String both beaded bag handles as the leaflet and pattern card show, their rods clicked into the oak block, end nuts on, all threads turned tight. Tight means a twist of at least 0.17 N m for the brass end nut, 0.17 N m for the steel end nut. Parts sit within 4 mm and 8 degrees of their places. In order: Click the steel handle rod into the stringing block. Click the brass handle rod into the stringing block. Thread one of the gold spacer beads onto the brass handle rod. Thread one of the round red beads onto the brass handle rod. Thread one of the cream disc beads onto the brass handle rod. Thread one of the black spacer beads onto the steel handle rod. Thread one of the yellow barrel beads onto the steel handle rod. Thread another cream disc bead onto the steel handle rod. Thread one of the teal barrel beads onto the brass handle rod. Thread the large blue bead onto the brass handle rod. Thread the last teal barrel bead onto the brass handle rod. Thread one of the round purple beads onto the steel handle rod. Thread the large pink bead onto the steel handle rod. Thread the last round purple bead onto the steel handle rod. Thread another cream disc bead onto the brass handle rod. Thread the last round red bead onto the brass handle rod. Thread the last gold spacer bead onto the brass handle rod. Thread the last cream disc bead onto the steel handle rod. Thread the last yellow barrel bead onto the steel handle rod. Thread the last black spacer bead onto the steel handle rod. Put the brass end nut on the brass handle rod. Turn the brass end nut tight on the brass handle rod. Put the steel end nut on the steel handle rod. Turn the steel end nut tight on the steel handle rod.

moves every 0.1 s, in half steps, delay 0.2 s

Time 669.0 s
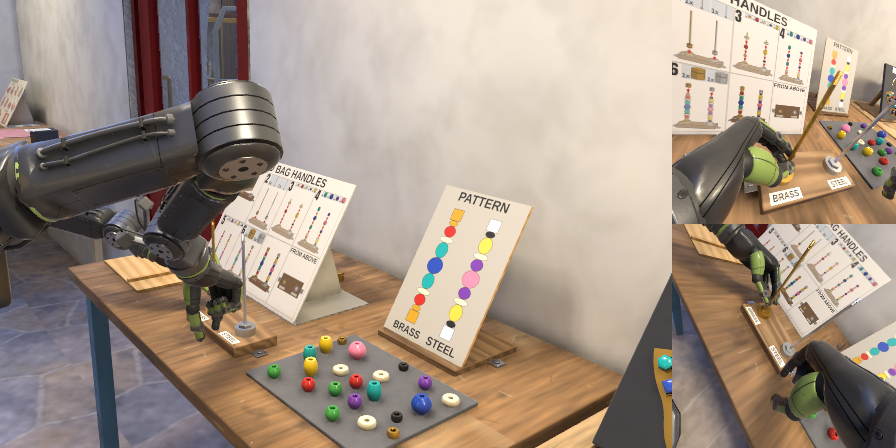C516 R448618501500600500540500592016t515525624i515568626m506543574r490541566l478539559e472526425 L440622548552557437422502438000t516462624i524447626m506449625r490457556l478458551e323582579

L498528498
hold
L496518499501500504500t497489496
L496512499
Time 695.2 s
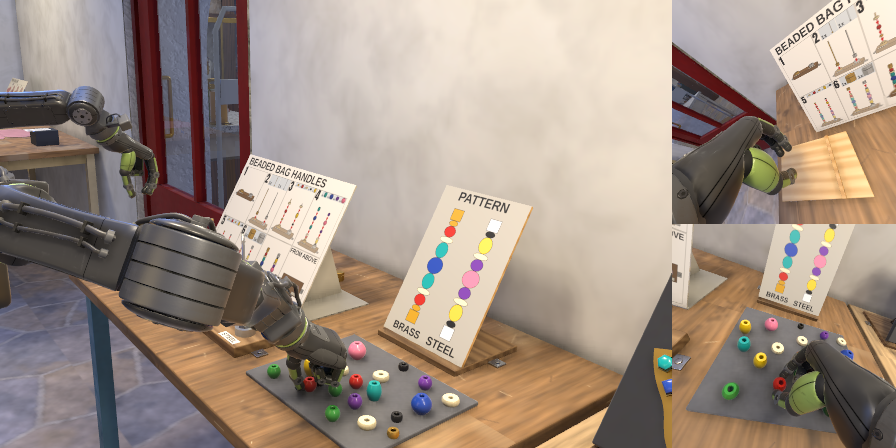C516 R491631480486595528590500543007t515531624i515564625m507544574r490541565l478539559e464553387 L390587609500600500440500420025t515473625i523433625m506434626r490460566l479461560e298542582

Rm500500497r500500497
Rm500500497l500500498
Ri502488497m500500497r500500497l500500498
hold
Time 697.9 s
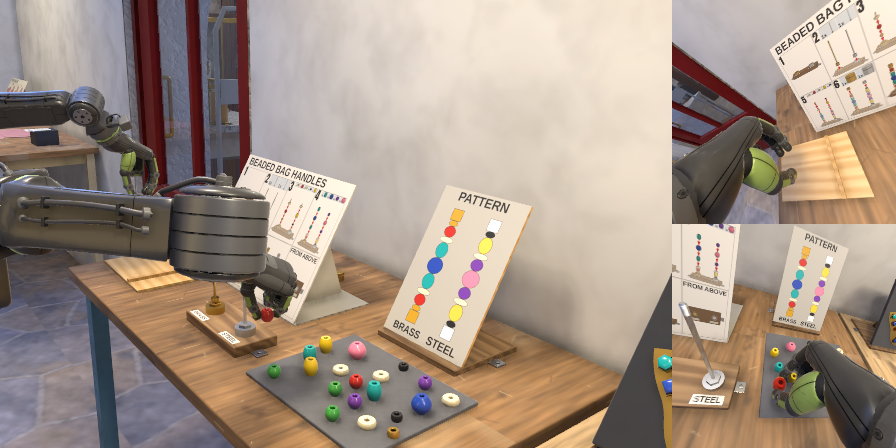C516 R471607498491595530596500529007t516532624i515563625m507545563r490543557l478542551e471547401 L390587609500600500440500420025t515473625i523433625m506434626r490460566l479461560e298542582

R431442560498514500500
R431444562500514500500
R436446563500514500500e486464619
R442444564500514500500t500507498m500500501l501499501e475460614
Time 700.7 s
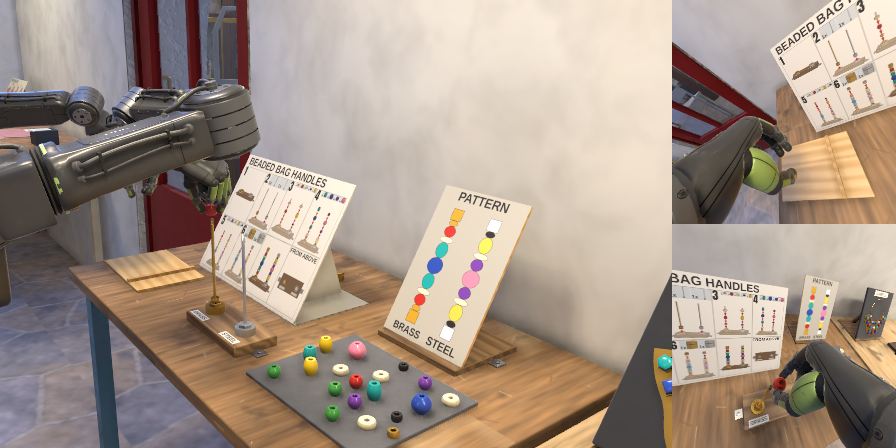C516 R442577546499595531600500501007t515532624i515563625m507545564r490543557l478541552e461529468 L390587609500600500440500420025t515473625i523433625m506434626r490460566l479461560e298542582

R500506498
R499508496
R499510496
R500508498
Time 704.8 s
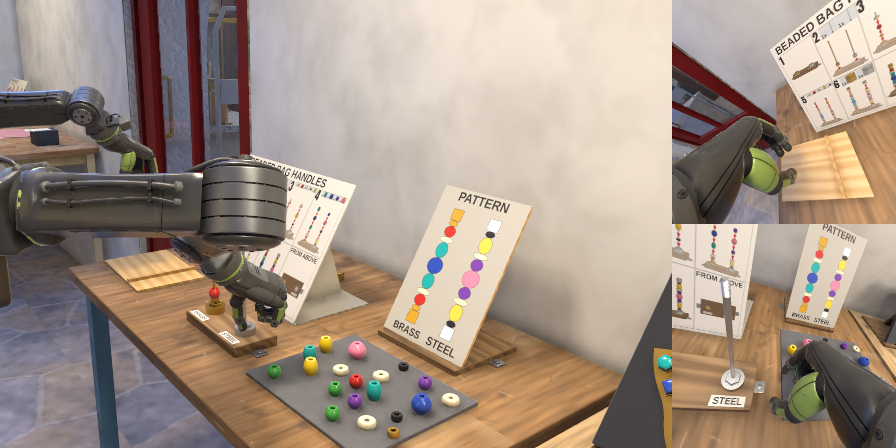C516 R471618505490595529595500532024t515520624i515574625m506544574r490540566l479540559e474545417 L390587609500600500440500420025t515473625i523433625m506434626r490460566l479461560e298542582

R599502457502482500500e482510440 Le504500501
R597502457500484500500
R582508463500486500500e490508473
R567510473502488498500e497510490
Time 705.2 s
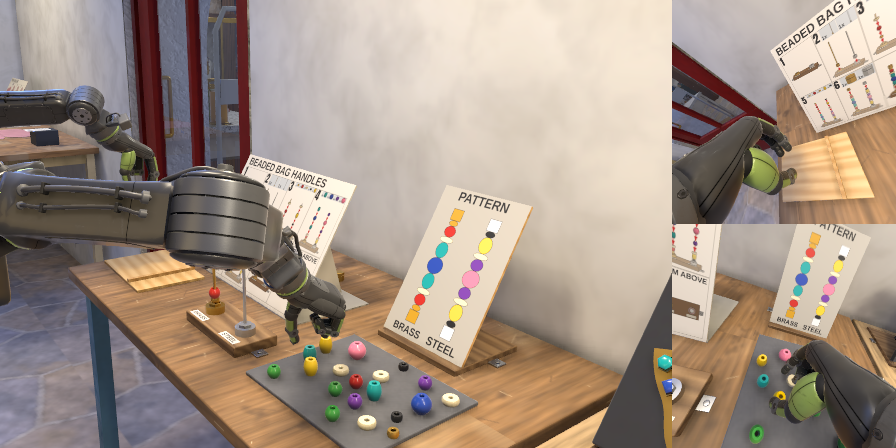C516 R493619495486595528590501544024t515520624i515574625m506544574r490540566l478539560e471544401 L390587609500600500440500420025t515473625i523433625m506434626r490460566l479461560e298542582

R538514485500492498500e500508498
R515512494
hold
hold
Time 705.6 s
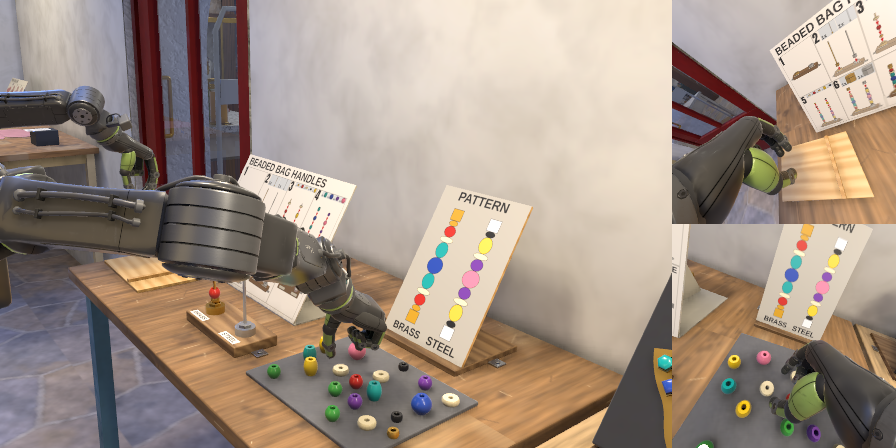C516 R506622490484595527586501551024t515520624i515574625m506544574r490540566l478539560e470546398 L390587609500600500440500420025t515473625i523433625m506434626r490460566l479461560e298542582

R498498500
hold
hold
R496502503
R493510509
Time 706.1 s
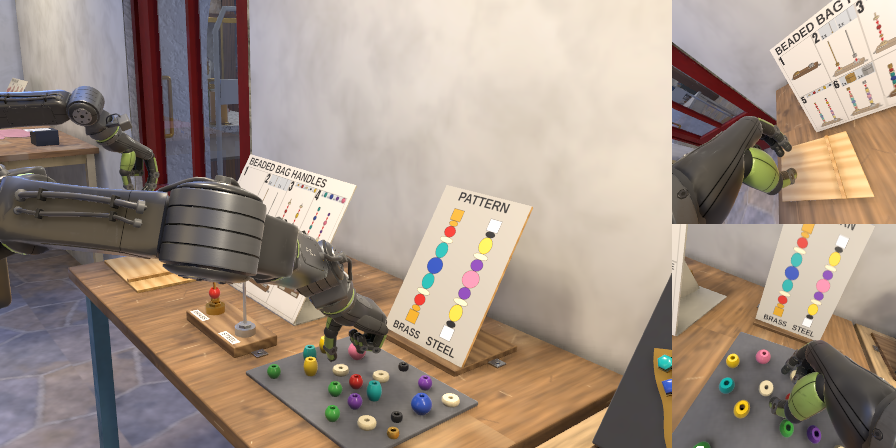C516 R506623490484595526586500551024t515520624i515574625m506544574r490540566l478539560e470547398 L390587609500600500440500420025t515473625i523433625m506434626r490460566l479461560e298542582

R492520513
R490528515
R493528511
R495526505
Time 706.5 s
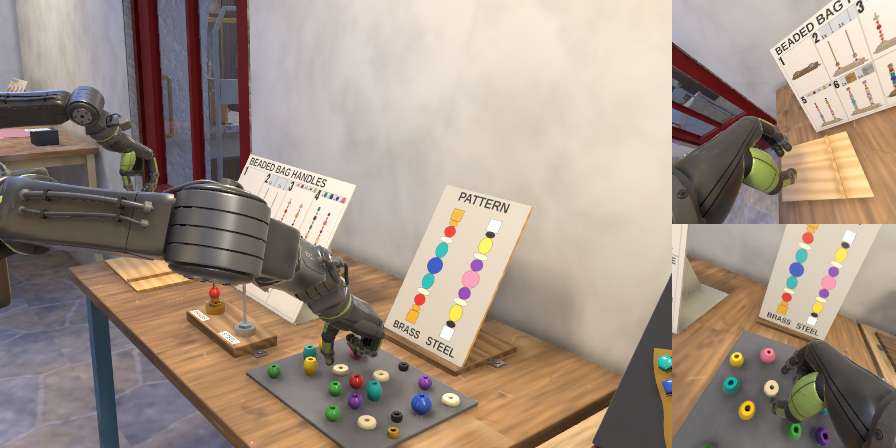C516 R505626493484595526586501551024t515520624i515574625m506544574r490540566l478539560e471548400 L390587609500600500440500420025t515473625i523433625m506434626r490460566l479461560e298542582

R496518501
R498510500
hold
hold
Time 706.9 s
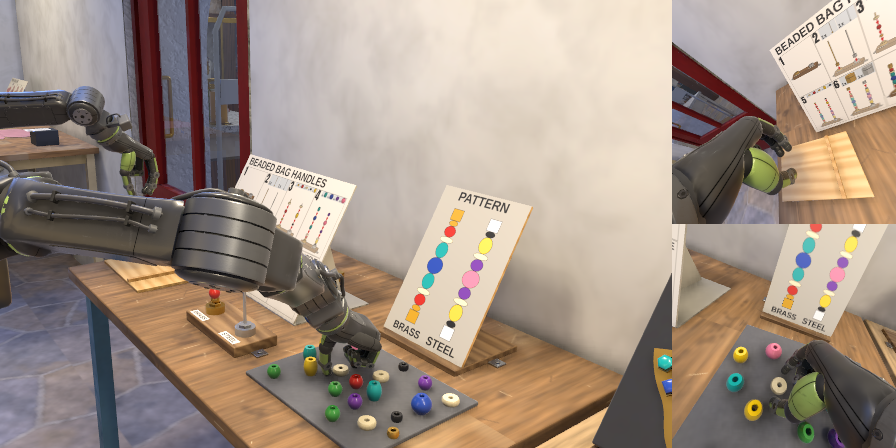C516 R504632494484595526586500551024t515520624i515573625m506544574r490540566l478539560e472551403 L390587609500600500440500420025t515473625i523433625m506434626r490460566l479461560e298542582

hold
R498498498t500505500i500496500
R498496498
R500500500
R500502500t500504500i500496500
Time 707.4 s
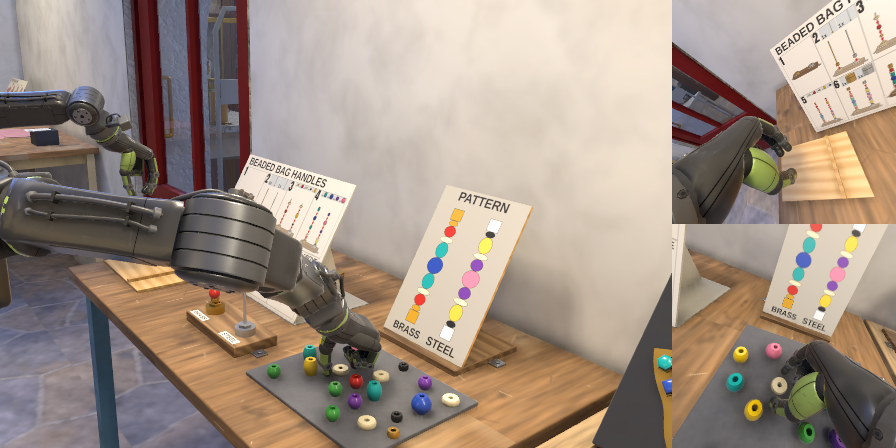C516 R504631494484595526586500551019t515523624i515571625m506544574r490540566l478539560e472551403 L390587609500600500440500420025t515473625i523433625m506434626r490460566l479461560e298542582

R498502498
Rt500504500i500496500
Rt500505500i500496500
Rt500505500i500496500
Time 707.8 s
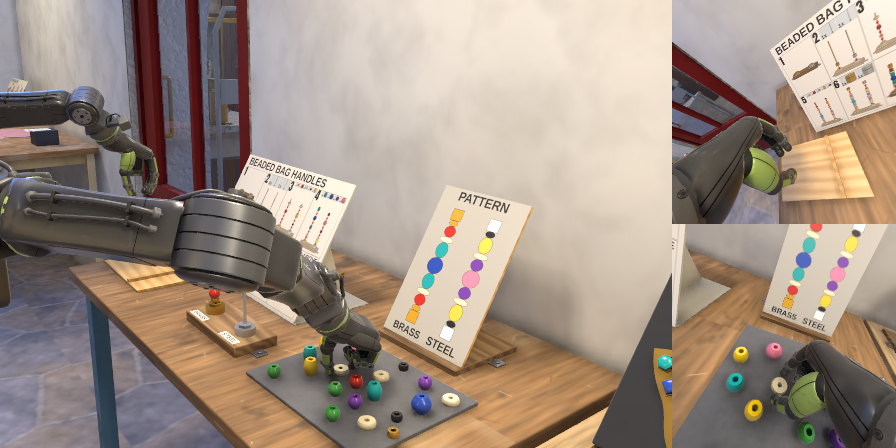C516 R504632494484595526586500551015t515525624i516568625m506544574r490540566l478539560e472551403 L390587609500600500440500420025t515473625i523433625m506434626r490460566l479461560e298542582

Rt500506500i500496500
Rt500506499i500496500
Rt500505499i500498499
Ri500497499m500500498r500500498l501501498
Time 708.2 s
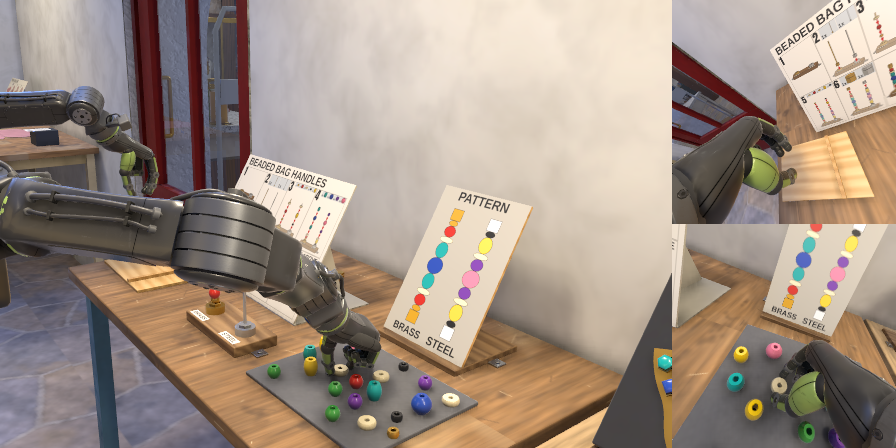C516 R504631494484595526586501551012t515527625i516564626m506544574r490540566l478539560e472551403 L390587609500600500440500420025t515473625i523433625m506434626r490460566l479461560e298542582

Rm500500497r500500497l501500497
R500498498t500506498i500496499m500500497
R500492498m500500497r500501498l500500498
R500482500t499505499i500497499l500501499
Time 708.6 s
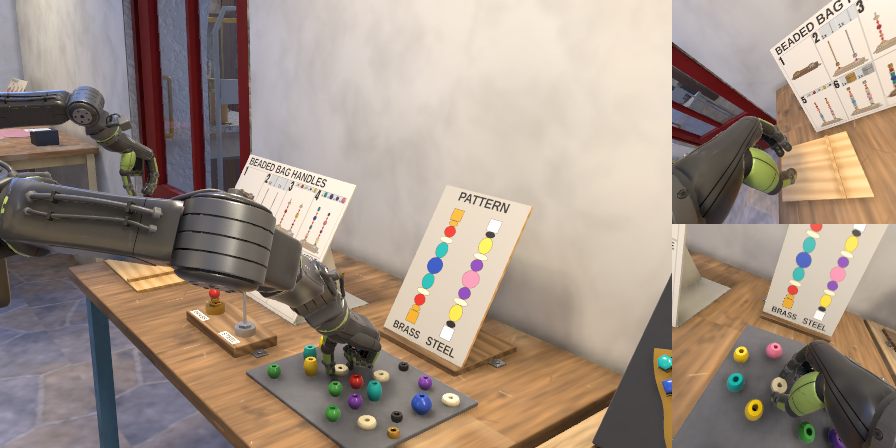C516 R504631494484595526586501551011t516528625i515564625m506544572r490540564l479539558e472551403 L390587609500600500440500420025t515473625i523433625m506434626r490460566l479461560e298542582

R498478500t500504499
R498484498
hold
hold
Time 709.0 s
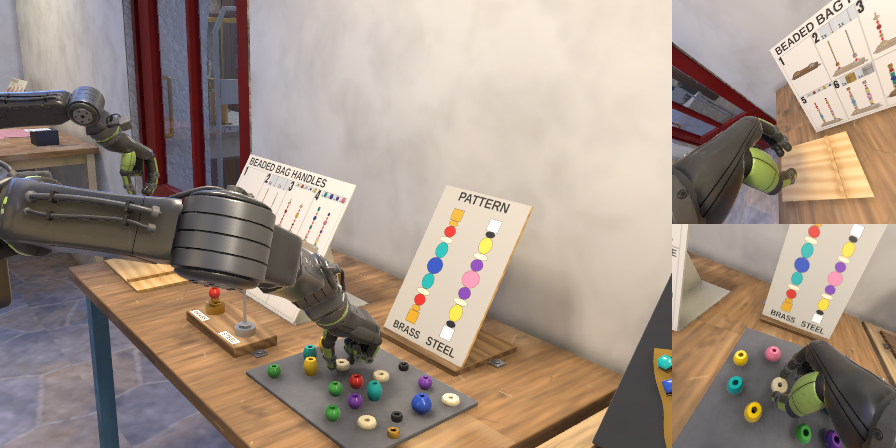C516 R504629494484595526586500551011t515529624i515565625m506544570r490541562l479540556e471550402 L390587609500600500440500420025t515473625i523433625m506434626r490460566l479461560e298542582

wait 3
R496498501
hold
R498498500
hold
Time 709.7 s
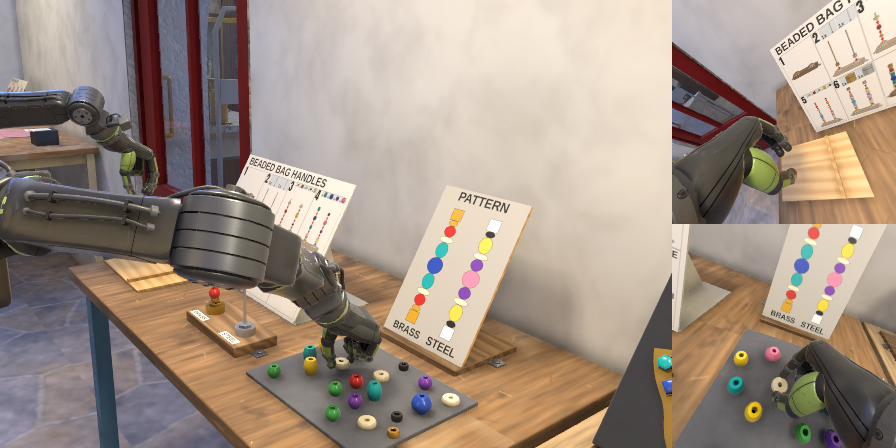C516 R504628494484595526586500551011t515529624i515565625m506544570r490541562l479540556e471550402 L390587609500600500440500420025t515473625i523433625m506434626r490460566l479461560e298542582

hold
R498490500
R496478503
R490464513500502500500e501482506
R480454529500506500500e504478514
R465446553500512500500
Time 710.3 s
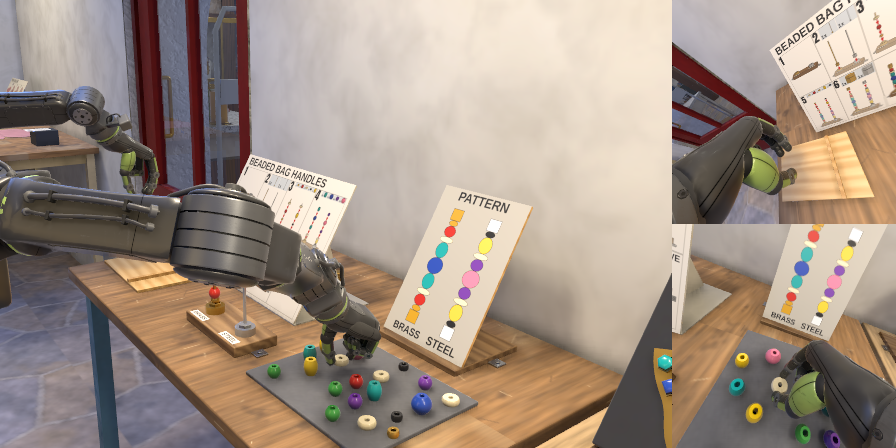C516 R504626495484595527586500551011t515529624i515565625m506544570r490541562l479540556e471549402 L390587609500600500440500420025t515473625i523433625m506434626r490460566l479461560e298542582

R455446569500514500500
R449446575500516500500
R448446578500516498500e512478575
R448446580500516498500t500503500m500500501e508470588
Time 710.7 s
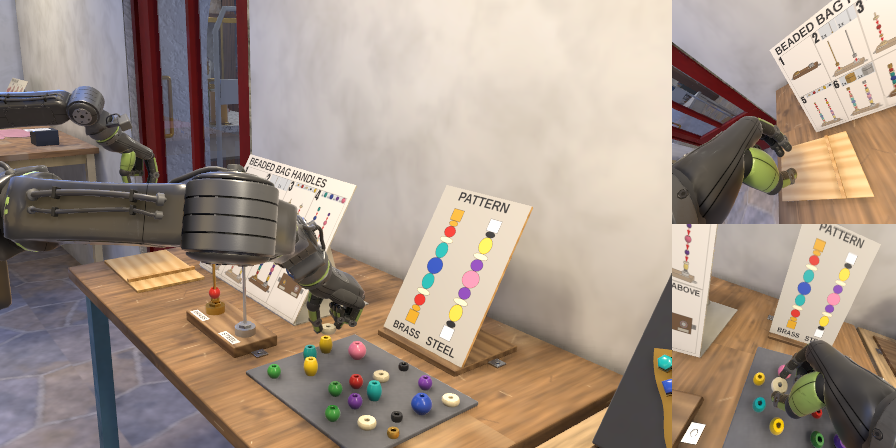C516 R497616505486595528590500544011t515529624i515565625m506544570r490541562l479540556e473545408 L390587609500600500440500420025t515473625i523433625m506434626r490460566l479461560e298542582

R450446577500516500500
R447446576498516500500
R445446570498516500500
R437446555500516500500e486468578
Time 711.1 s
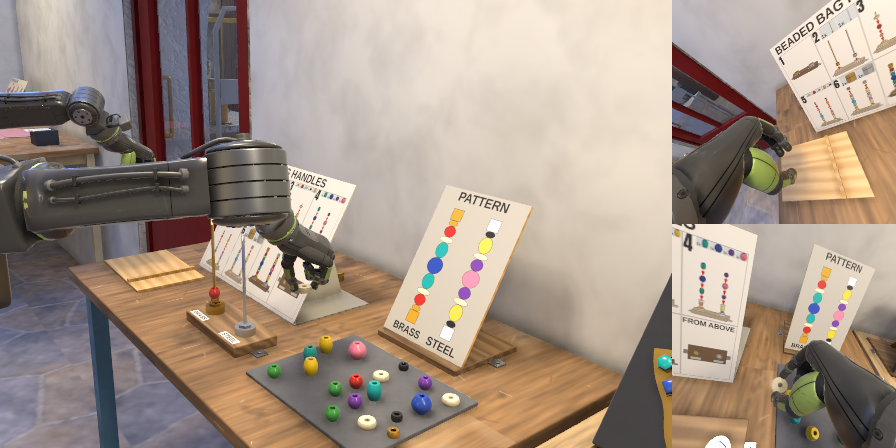C516 R486604523490595530595500532011t515528625i515565625m506544570r490541562l479540556e475540426 L390587609500600500440500420025t515473625i523433625m506434626r490460566l479461560e298542582

R424448538500516500500e481464571
R414448521500516500500e480464559
R408450508500516500500e477464554
R408448504500518500500
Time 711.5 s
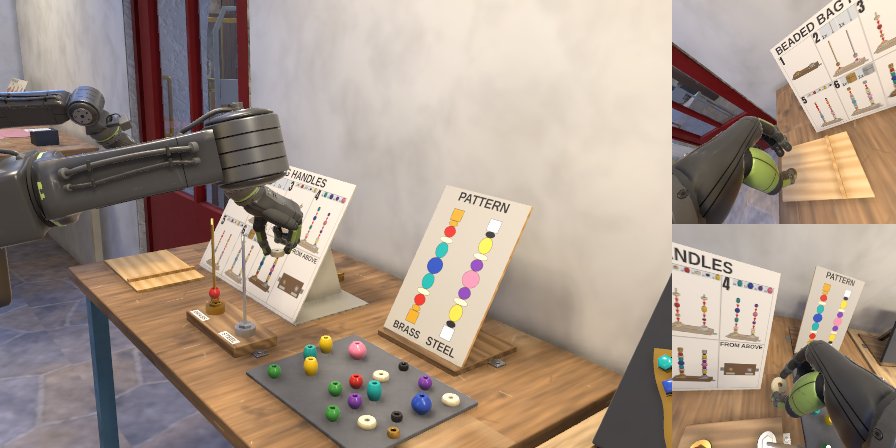C516 R472593536494595530598500520011t515528625i515565625m506544570r490541562l479540556e472533443 L390587609500600500440500420025t515473625i523433625m506434626r490460566l479461560e298542582

R408452504500516500500
R418460509500514500500
R437468514498510500500
R461482513498506500500
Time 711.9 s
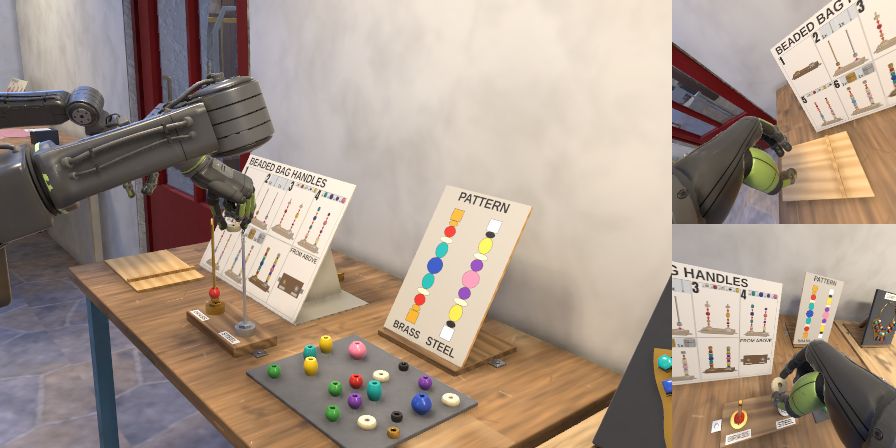C516 R449581538499595531600500506011t515528625i515565625m506544570r490541562l479540556e464524459 L389587609500600500440500420025t515473625i523433625m506434626r490460566l479461560e298542582

R485494510
R497498504
hold
hold
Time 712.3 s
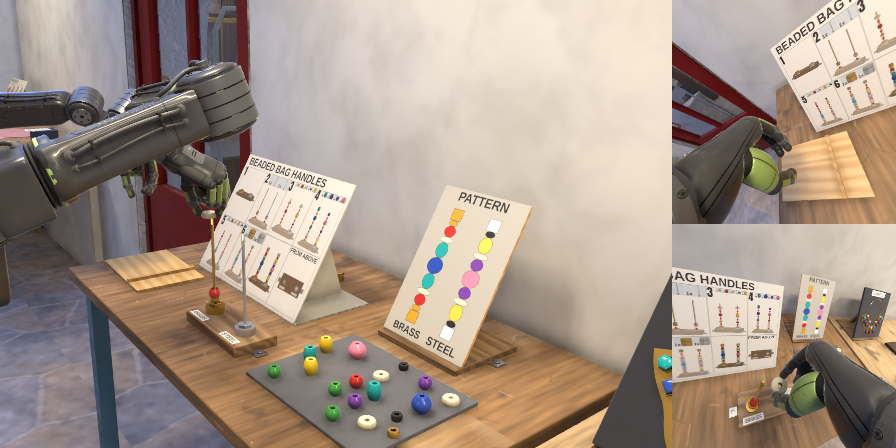C516 R442578541500595530600500501011t515528625i515565625m506544570r490541562l479540556e460522464 L389587609500600500440500420025t515473625i523433625m506434626r490460566l479461560e298542582

hold
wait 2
R501498496
hold
hold
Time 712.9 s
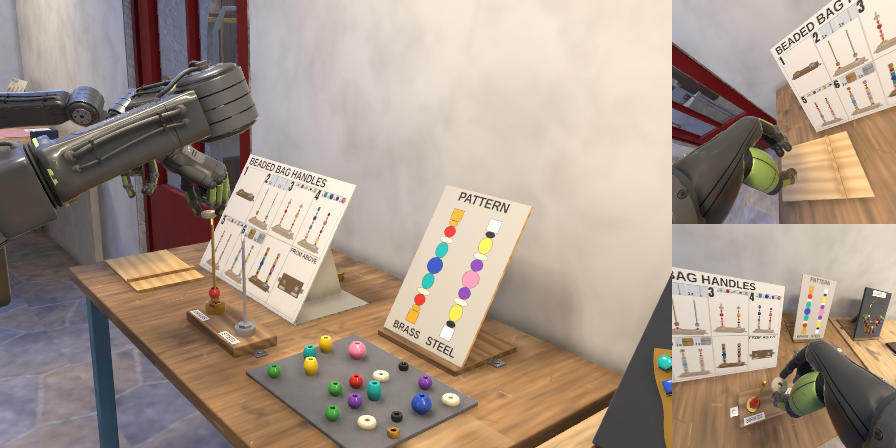C516 R441578542500595530600500501011t515528625i515565625m506544570r490541562l479540556e460522464 L390587609500600500440500420025t515473625i523433625m506434626r490460566l479461560e298542582

hold
R501498510
R501498522
R499500524
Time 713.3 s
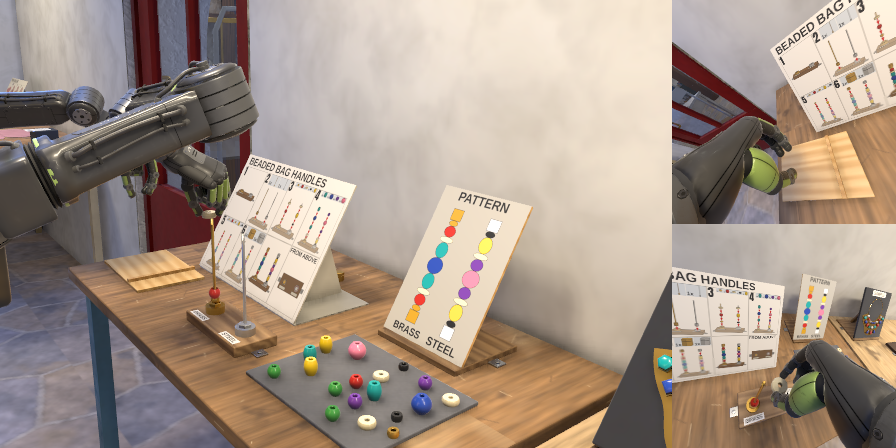C516 R442578542500595530600500501011t515528625i515565625m506544570r490541562l479540556e460522464 L390587609500600500440500420025t515473625i523433625m506434626r490460566l479461560e298542582

R498502518e490498515
R499502510
R501502504
R502508498
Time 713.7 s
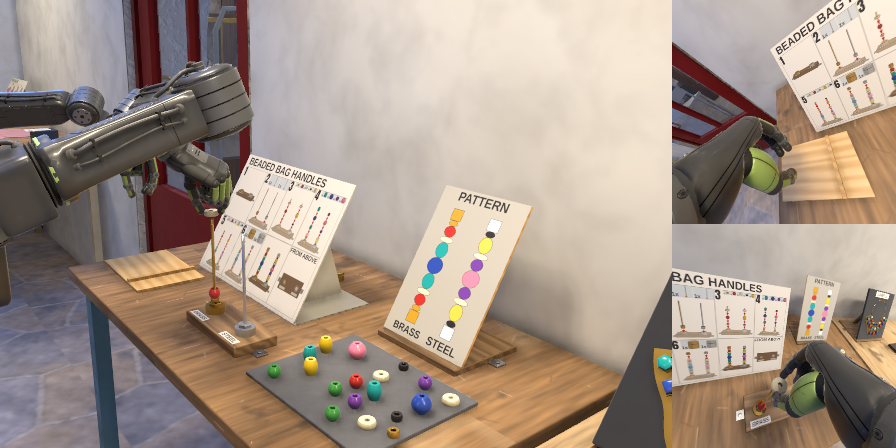C516 R442578547500595530600500501011t515528625i515565625m506544570r490541562l479540556e458523468 L390587609500600500440500420025t515473625i523433625m506434626r490460566l479461560e298542582

R499510496
R500510498
R500508498502500500500
hold
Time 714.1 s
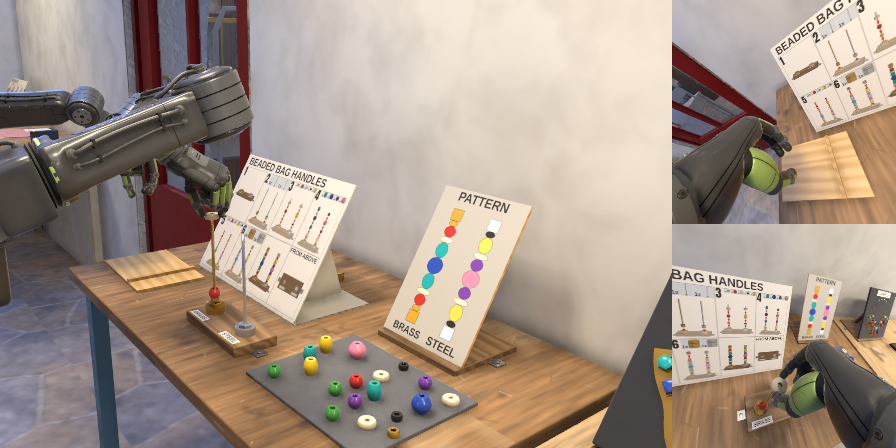C516 R442581547500595530600500501011t515528625i515565625m506544570r490541562l479540556e458524469 L390587609500600500440500420025t515473625i523433625m506434626r490460566l479461560e298542582

hold
hold
R499506496
R499518496
R500534498
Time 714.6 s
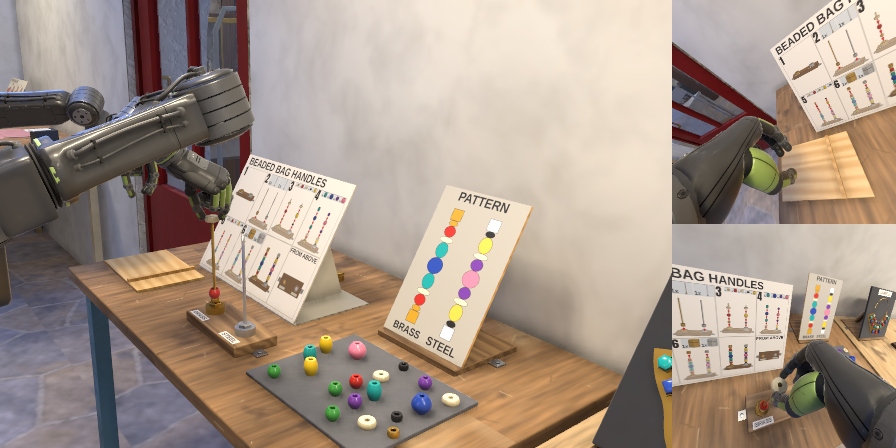C516 R442582547500595531600500501011t515528625i515565625m506544570r490541562l479540556e458525469 L390587609500600500440500420025t515473625i523433625m506434626r490460566l479461560e298542582

R500546498
R499552496
R499554496e498524512
R499556496
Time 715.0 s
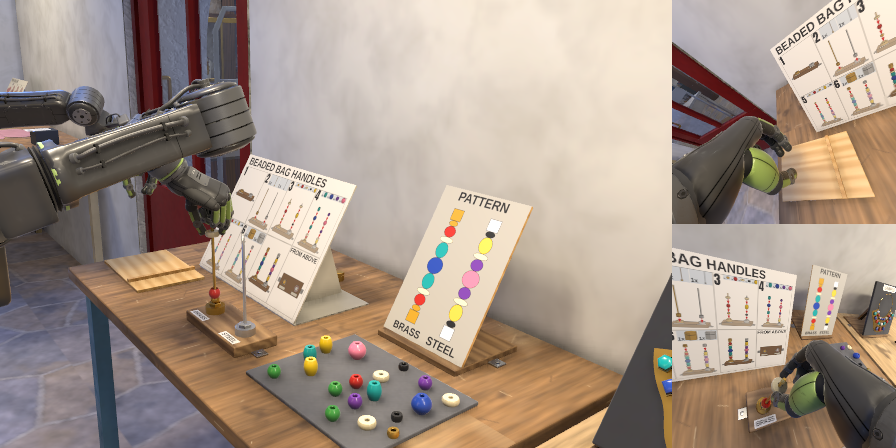C516 R442590548500595531600500501011t515528625i515565625m506544570r490541562l479540556e459529470 L390587609500600500440500420025t515473625i523433625m506434626r490460566l479461560e298542582

R499554496
R500556498
R500554498
R499548496
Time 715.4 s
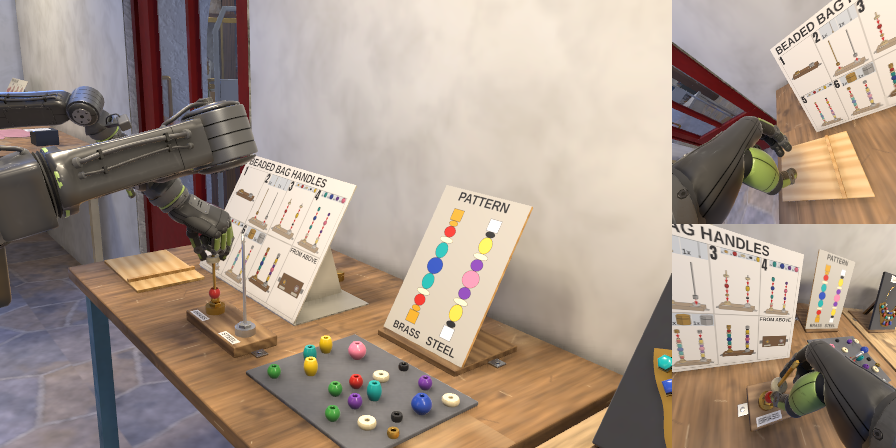C516 R442603548500595531600500501011t515528625i515565625m506544570r490541562l479540556e459535472 L389587609500600500440500420025t515473625i523433625m506434626r490460566l479461560e298542582

R499540496
R499528496
R500514498
Rt499504499
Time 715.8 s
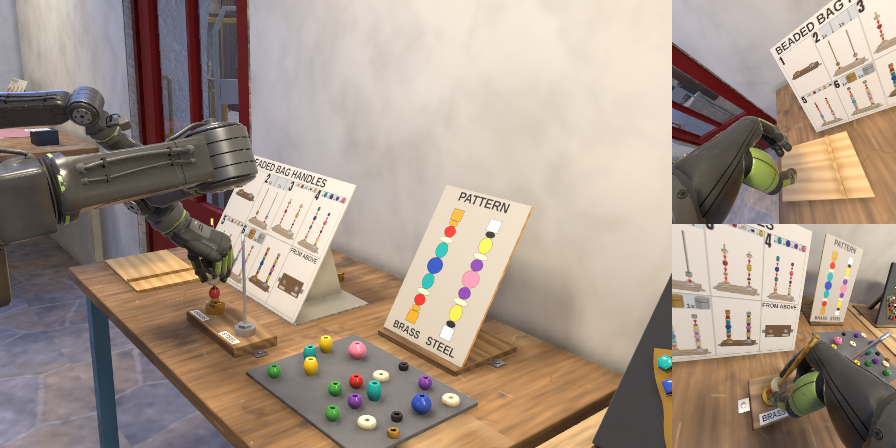C516 R442614547500595531600500501011t515528625i515565625m506544570r490541562l479540556e459542474 L390587609500600500440500420025t515473625i523433625m506434626r490460566l479461560e298542582

R499500496
hold
hold
R500496498t500503500i501497500
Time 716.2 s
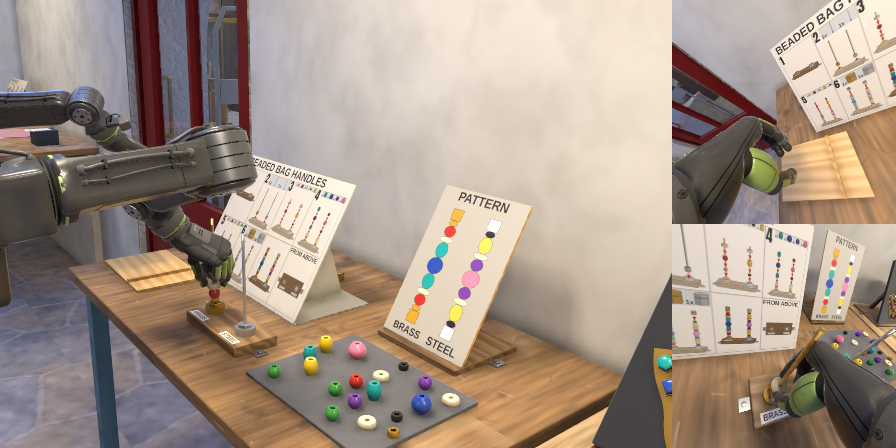C516 R442615548500595531600500501011t514528625i515565625m506544570r490541562l479540556e459544474 L390587609500600500440500420025t515473625i523433625m506434626r490460566l479461560e298542582

R499494496t500501500i500499500
R501494490t500499500i500501500
R502492482t500497500i500503500
R500488468t500494500i500506500
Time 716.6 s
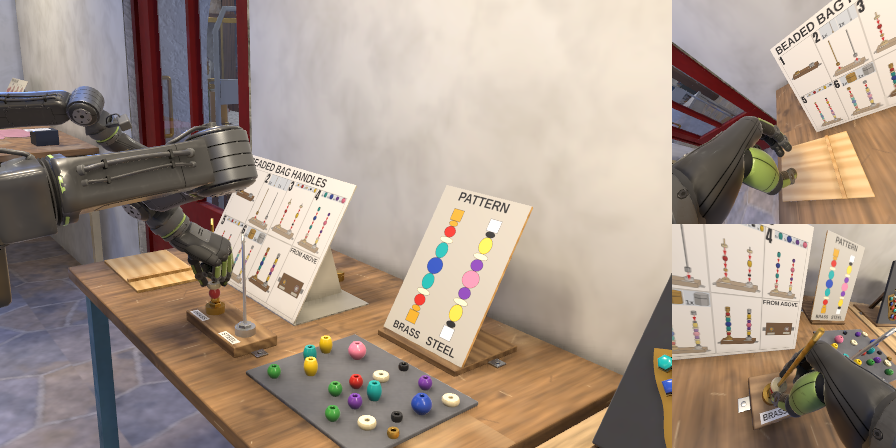C516 R442615547500595531600500501011t514528625i515565626m506544570r490541562l479540556e459544474 L390587609500600500440500420025t515473625i523433625m506434626r490460566l479461560e298542582

R501486449t500492500i499507500m500500502r500500502l500500501
R502490427l500500502
R504494409m500500502r500500502l500499502
R505498399t501499500i500501500m500500502r500500502
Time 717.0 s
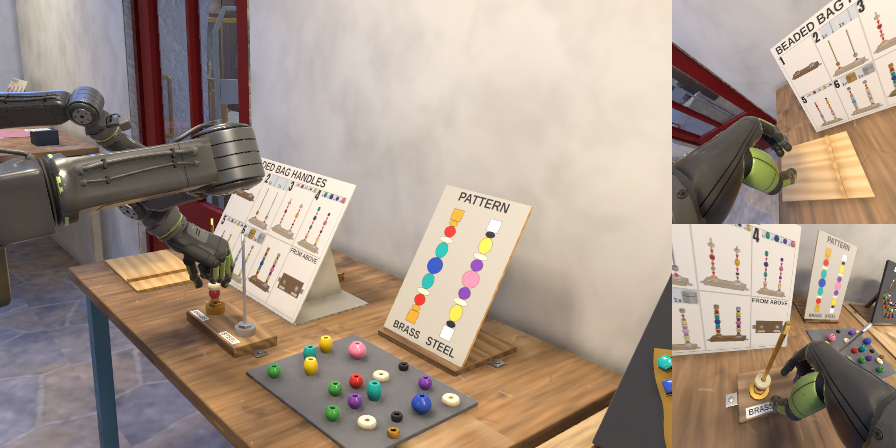C516 R442613539500595531600500501021t514522625i515572625m506544572r490541563l479540557e462542470 L390587609500600500440500420025t515473625i523433625m506434626r490460566l479461560e298542582

R506502394l500500501e528496434
R509502398r500499501e523492432
R516502405e522498424
R539504426
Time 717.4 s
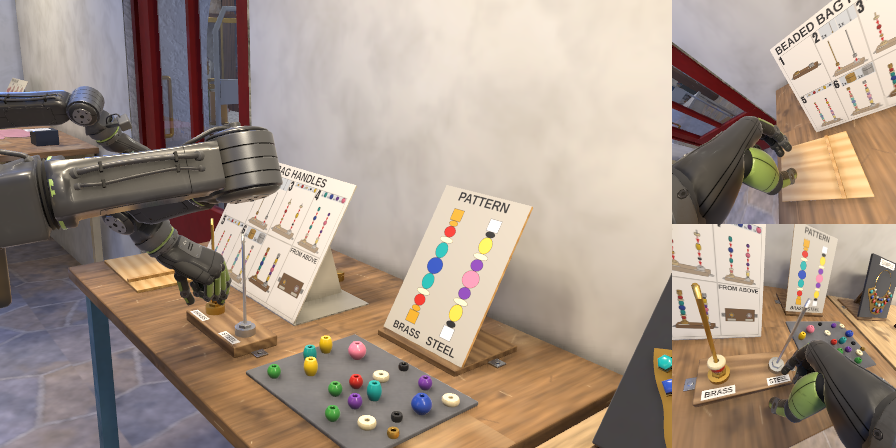C516 R444613514500595532600500501024t515520625i515573626m506544574r490541566l478539559e471541451 L390587609500600500440500420025t515473625i523433625m506434626r490460566l479461560e298542582

R564506449498500502500e519514399
R585506469e513514397
R598506479
R603506484
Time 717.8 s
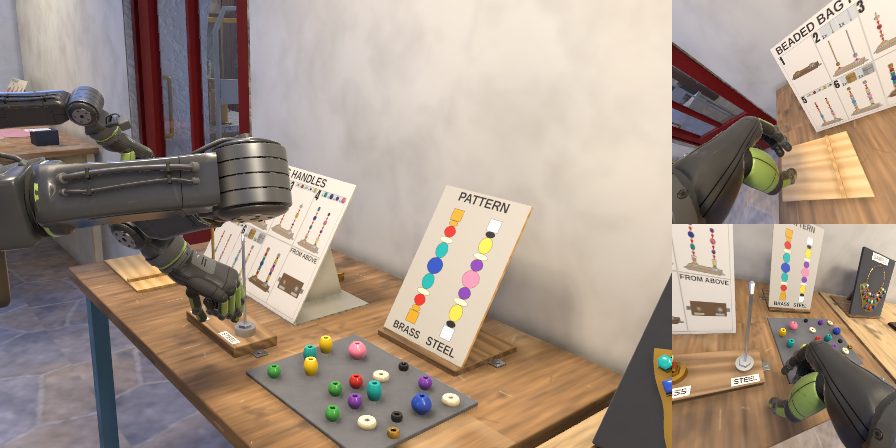C516 R454614503499595531600501501024t515520625i515573626m506544574r490540566l478539559e474542435 L390587609500600500440500420025t515473625i523433625m506434626r490460566l479461560e298542582

R603504486
R601504485e493496450
R603504484
R603504486
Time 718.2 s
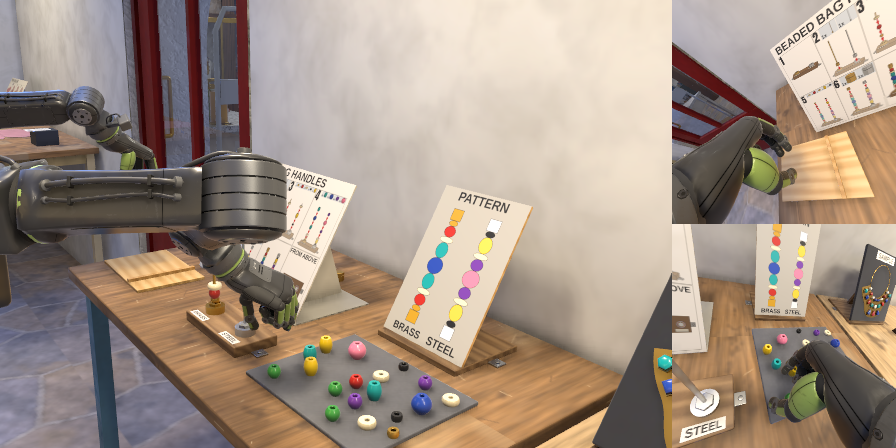C516 R477616500499595531600501502024t515520625i515573626m506544574r490540566l478539559e474543418 L390587609500600500440500420025t515473625i523433625m506434626r490460566l479461560e298542582

R601504485
R601504485
R603504484e500502500
R601504485e501496506
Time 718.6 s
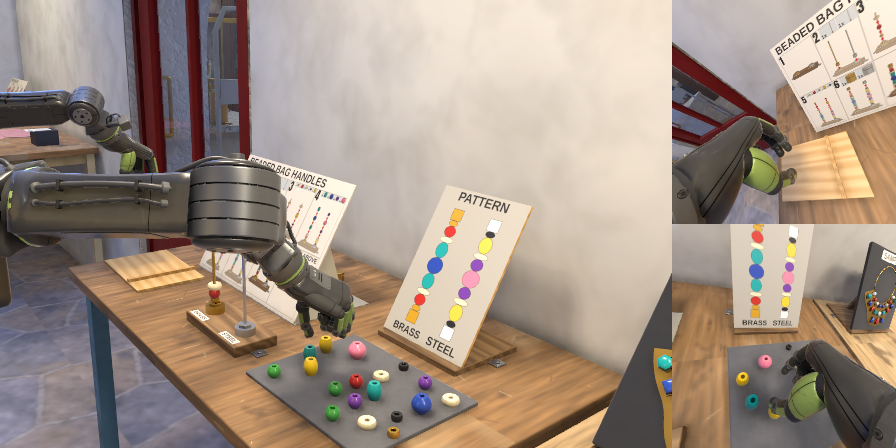C516 R500617497499595530600501502024t515520625i515573626m506544574r490540566l478539559e473543410 L390587609500600500440500420025t515473625i523433625m506434626r490460566l479461560e298542582

R599504487502502498500e504504518
R587510490e505510522
R570514493e505510526
R542518496e505512524
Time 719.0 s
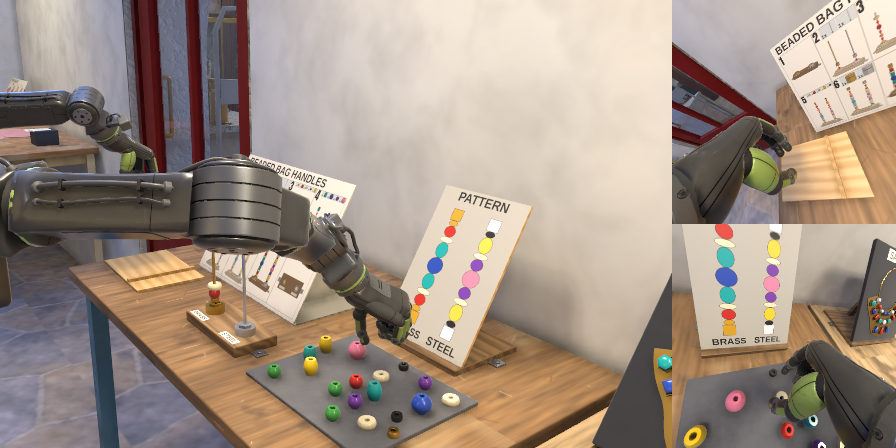C516 R523619494499595531600501501024t515520625i515573626m506544574r490540566l478539559e473544411 L390587609500600500440500420025t515473625i523433625m506434626r490460566l479461560e298542582

R516514502e502506516
hold
hold
hold
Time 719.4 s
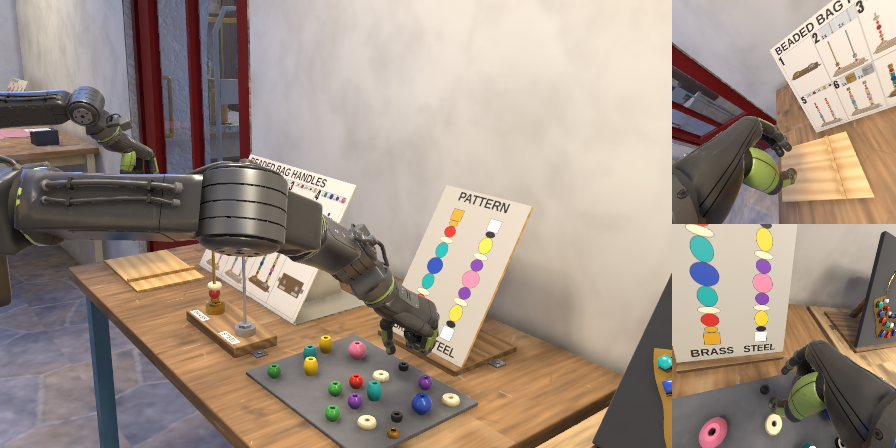C516 R531623493499595531600501501024t515520625i515573626m506544574r490540566l478539559e474545415 L390587609500600500440500420025t515473625i523433625m506434626r490460566l479461560e297542582

hold
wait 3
R496498501
hold
R498498500
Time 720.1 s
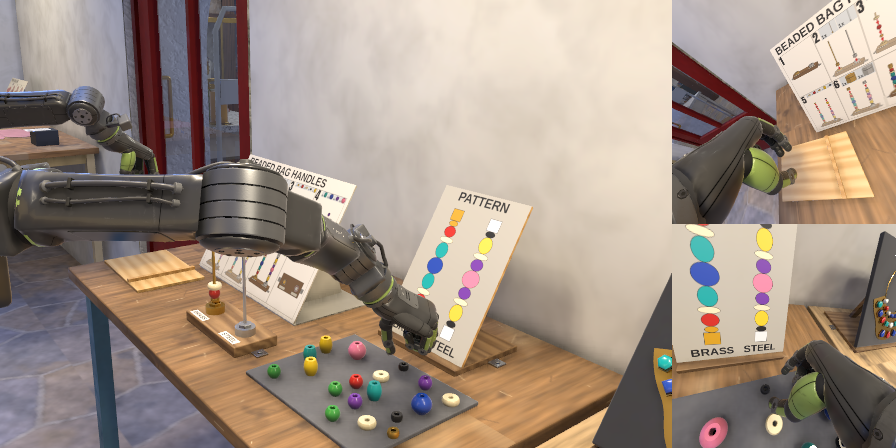C516 R531623493500595531600500501024t515520625i515573626m506544574r490540566l478539559e474545415 L390587609500600500440500420025t515473625i523433625m506434626r490460566l479461560e297542582

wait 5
R498500500t500504499i500497499
R499504504t500505499i500496499m500500499r500500499l501500499
R497508510t500503500i500498500m500500501r499500500l501500500
R496512515t500502500i500499500m500500499r500500499l500500499
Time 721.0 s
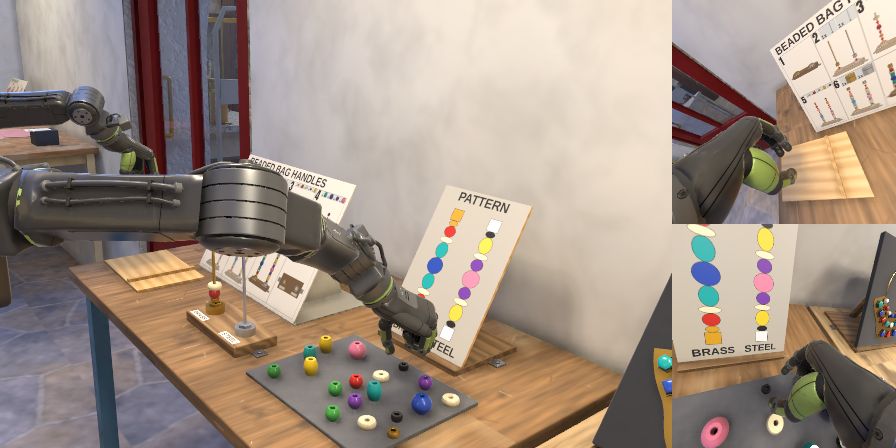C516 R531623494500595531600500501023t515520625i515573625m506544574r490540566l478539559e474546416 L390587609500600500440500420025t515473625i523433625m506434626r490460566l479461560e297542582

R498518514t500502500i500499500m500500498r500501498l500500499
R497524510m500500501r500500501l500500501
R497526506t500502500i500498500m500499500r500501500l501500500
R498524502i500499500m500500502r500500501l500500501
